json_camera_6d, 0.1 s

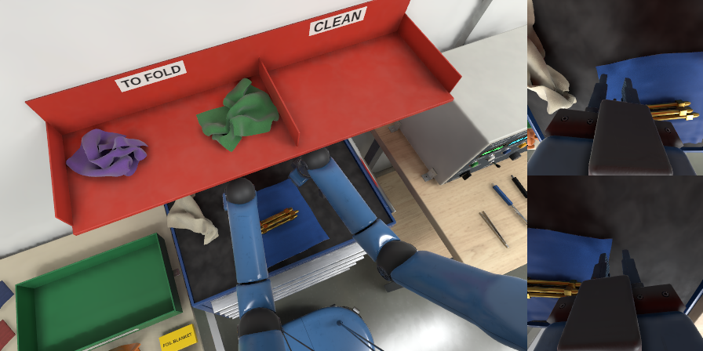R 119 11 1051, -8 25 97, 74 -64 22, 26. L -75 96 1009, -7 24 97, 99 -10 10, 28. Base. Camera 991, -2 -44 -90
{"right": {"position": [0.119, 0.011, 1.051], "rotation": [-0.672, -0.728, 0.135, 0.737, -0.638, 0.224], "gripper": 0.026}, "left": {"position": [-0.075, 0.096, 1.009], "rotation": [-0.119, -0.965, 0.232, 0.990, -0.099, 0.099], "gripper": 0.028}, "base": [0.000, 0.000, 0.000]}

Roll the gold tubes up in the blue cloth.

{"right": {"position": [0.105, 0.009, 1.053], "rotation": [-0.594, -0.792, 0.141, 0.800, -0.562, 0.210], "gripper": 0.026}, "left": {"position": [-0.082, 0.093, 1.013], "rotation": [-0.244, -0.948, 0.203, 0.966, -0.219, 0.139], "gripper": 0.028}, "base": [0.000, 0.000, 0.000]}
